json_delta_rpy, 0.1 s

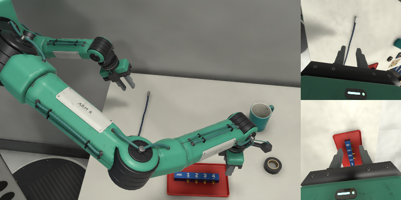R 522 -655 144, -2 1 -100, -65 -76 0, 46. L 469 -156 135, 32 -30 -90, 65 -63 44, 30. Camera -45 -996 1214, 38 52 -77, 79 -61 -1

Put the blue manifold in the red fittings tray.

{"done": true}
